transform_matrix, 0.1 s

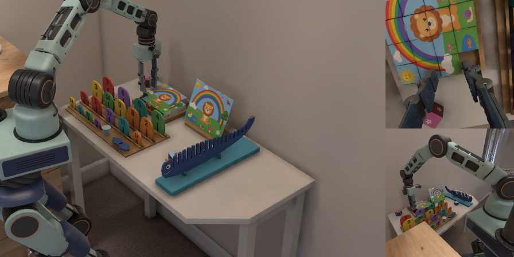R 548 345 72, 0 -3 -100, -96 -28 1, 44. Base. Camera -292 -1671 1312, 38 74 -55, 89 -45 1
matrix: 0.285 -0.959 0.001 0.548 -0.958 -0.284 -0.027 0.345 0.026 0.007 -1.000 0.072; gripper: 0.044
base: 0.000 0.000 0.000

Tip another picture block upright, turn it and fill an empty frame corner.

matrix: 0.516 -0.855 0.054 0.548 -0.850 -0.519 -0.092 0.383 0.107 0.002 -0.994 0.079
